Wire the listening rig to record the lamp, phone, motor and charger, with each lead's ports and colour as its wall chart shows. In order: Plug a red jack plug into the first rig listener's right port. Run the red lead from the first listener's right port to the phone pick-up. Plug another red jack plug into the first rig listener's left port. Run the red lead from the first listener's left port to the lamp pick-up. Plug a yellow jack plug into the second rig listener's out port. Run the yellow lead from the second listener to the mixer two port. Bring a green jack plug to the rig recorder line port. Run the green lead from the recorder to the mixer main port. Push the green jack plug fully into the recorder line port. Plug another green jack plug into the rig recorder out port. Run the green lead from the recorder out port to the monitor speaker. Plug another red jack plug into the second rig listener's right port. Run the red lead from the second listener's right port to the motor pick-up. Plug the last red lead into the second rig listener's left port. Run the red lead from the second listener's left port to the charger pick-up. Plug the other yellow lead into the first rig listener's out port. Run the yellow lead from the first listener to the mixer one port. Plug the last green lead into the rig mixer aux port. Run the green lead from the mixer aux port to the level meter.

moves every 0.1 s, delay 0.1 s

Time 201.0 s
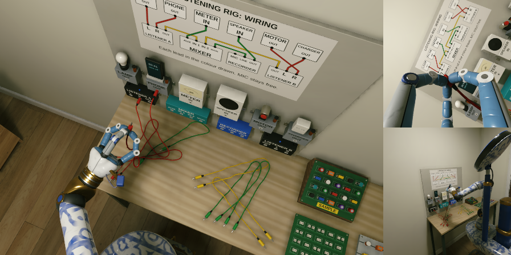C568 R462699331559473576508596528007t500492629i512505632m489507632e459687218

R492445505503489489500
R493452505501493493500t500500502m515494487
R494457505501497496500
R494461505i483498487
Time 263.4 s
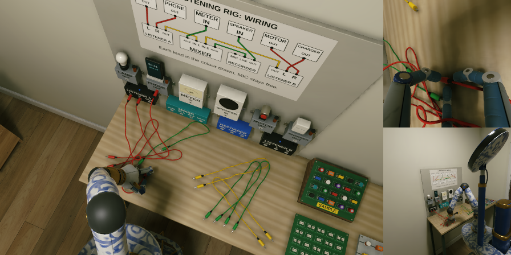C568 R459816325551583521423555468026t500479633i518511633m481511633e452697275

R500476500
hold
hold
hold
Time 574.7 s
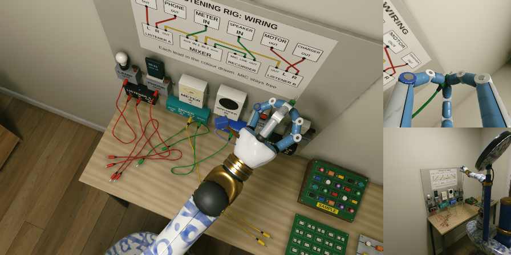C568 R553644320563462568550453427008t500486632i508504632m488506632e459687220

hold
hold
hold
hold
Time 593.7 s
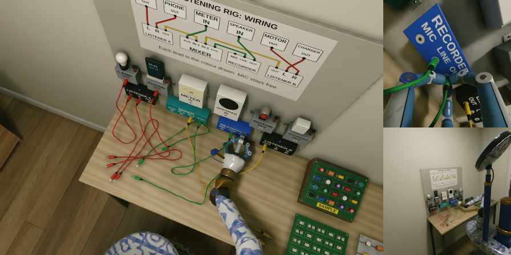C568 R553795358538506592581450469006t500488631i510505631m491506631e547749233

Rt500498500i501501500m499501500
Rt500498500i502501500m498501500
R500500500t500498499i502501499m498501499
Rt500496500i503502500m496502500
Rt500497500i503502500
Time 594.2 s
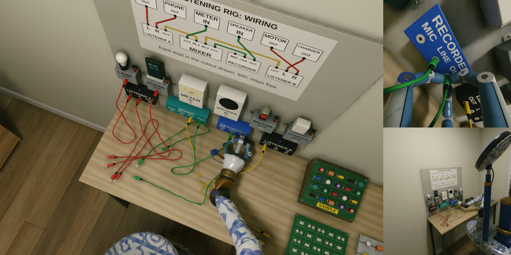C568 R553795358538506592581450470012t500485631i512506631m489507632e547749233

Rt500498501i503502501m497502501
Ri502502501m498501501
hold
hold
R498500495t500499500m498500500
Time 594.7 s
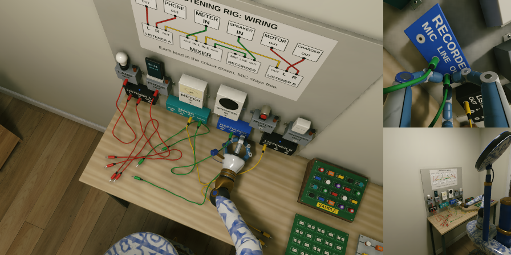C568 R553795358538506592581450470019t500482632i516509632m485509632e547749233

R495499489t500498500i502501500m498501500
R494495484t500498501
R492492481t500498501i502501500m498501500
R491491478i501501500
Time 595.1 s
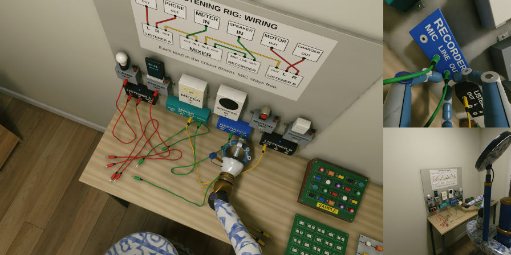C568 R551794353538506592581450470023t500480632i517510632m484510633e547748229

R488491477499500500500t500499500
R480496482497498503500
R469502488494497506500
R460505490489497509500
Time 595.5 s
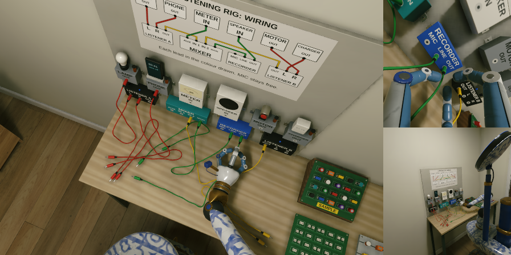C568 R545791344537509592582451472025t500479633i518510632m482510633e544742222

R452506489485497512500
R448506487483497513500e471449512
R448507487481497514500e464445513
R447507487480497515500e457446512
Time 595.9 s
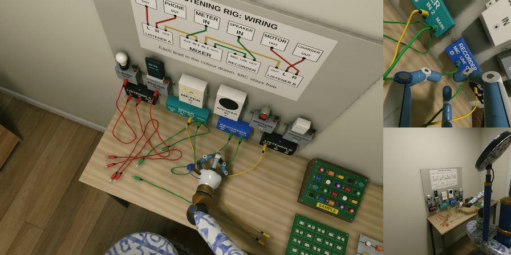C568 R525794339530533590591461484026t500479633i518510632m482510633e536725225

R447507487479497517500e450448511
R449507487479497519500e444451510
R450507487479498521500
R452508488479499523500
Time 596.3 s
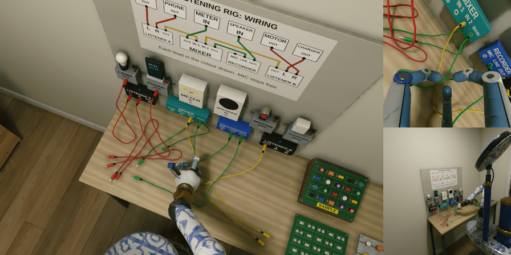C568 R502798332515563576598481496026t500479633i518510632m482510633e516703230

R452508489480500524500
R455505491482501525500e425477525
R459502492483501524500e457491519
R461503489482502524500e494501514
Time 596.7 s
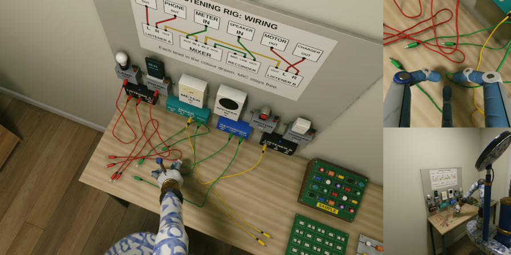C568 R481803327489583555599516495026t500479633i518510632m482510633e486690239

R461507488481502524500e519508516
R462510490481502522500e531513520
R465513491483502519500e535517523
R474516494485502515500e535520525
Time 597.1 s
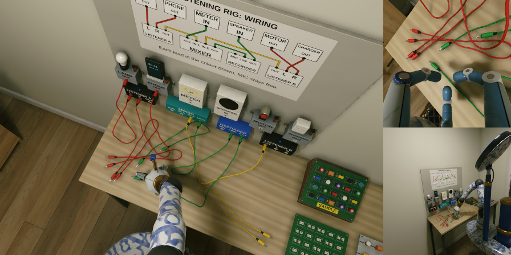C568 R463806322462586533588545484026t500479633i518510632m482510633e489692246

R484517497488502511500e530520524
R492512499493501506500e518514515
Re506505505
hold
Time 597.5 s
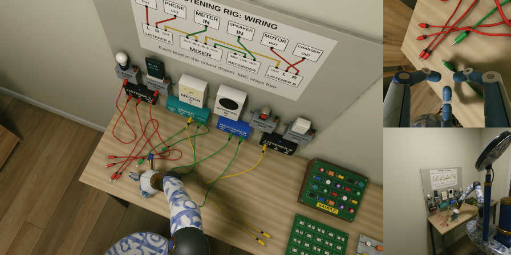C568 R454812320448583520578556472026t500479633i518510632m482510633e501700255

R501499500500500500500
hold
R499500500
R494502506
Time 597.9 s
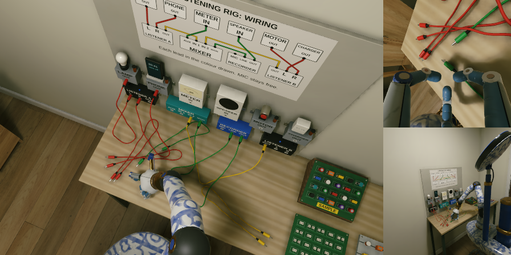C568 R454812319448583519578556472026t500479633i518510632m482510633e501700255

R489503512499499501500e506509513
R489507512e511512515
R492510508e511512514
R496511504e509510511
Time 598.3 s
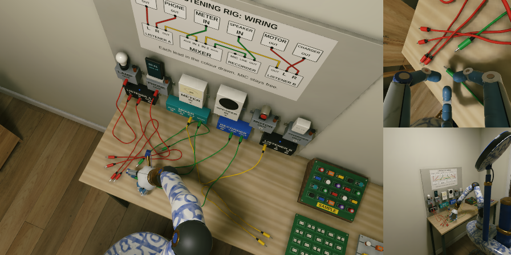C568 R451814323447583518578556472026t500479633i518510632m482510633e503703260

R499510502
R500506500
hold
hold
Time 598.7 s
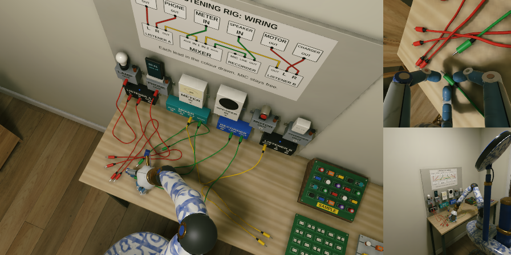C568 R450818324447583518578556473026t500479633i518510632m482510633e506706264

hold
R499505500t500505500i496498500m504497500
R498509500i492495500
R498506500t500505500i496498500m504498500
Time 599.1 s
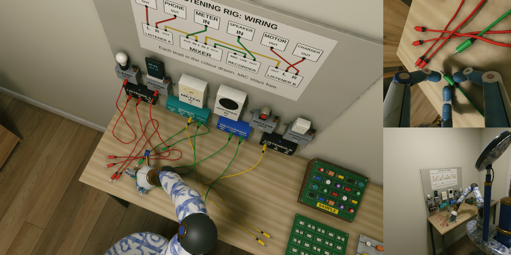C568 R449820324447583518578556473021t500482633i516509632m484509633e507707265

Rt500504500i496499500m505499500
Rt500504500i496500500m504499500
Rt500501500m504499500
Rt500502498i496499497m504499497
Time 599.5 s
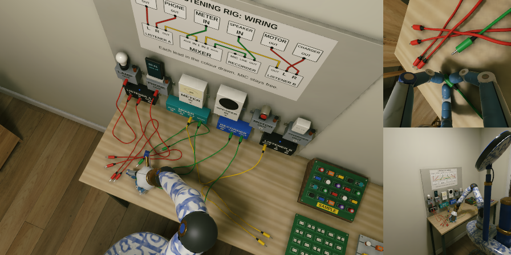C568 R449820324447583518578556473012t500486633i512506632m487506632e507707265

hold
hold
R500496500502500500500t500502499i495499497
R500489500503500500500m505499497
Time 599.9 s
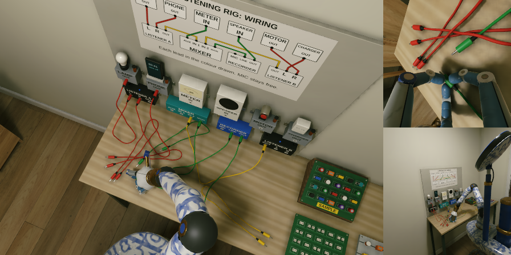C568 R449820324447583518578556473011t500487631i512505632m488505632e507707265

R503483501504502500500t500502499i494498496
R507481502506504500500i493497496m507498496
R514478504508509499500t500502499i492497495
R522475506509514499500m508497495
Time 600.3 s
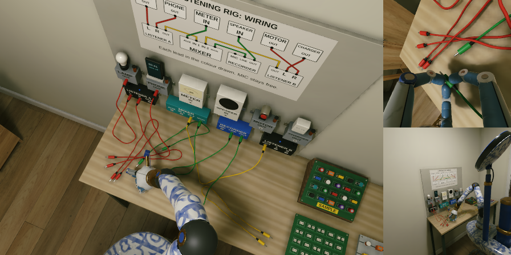C568 R451814325448582525578557474010t500488630i512505631m488505632e506704258

R531473509511519499500i490497494m509497494
R539473512513523499500t500502499i490497493m510497493
R543473513513526497500i489497493m511497493
R545473514512527495500t500503500i488497492m512496492
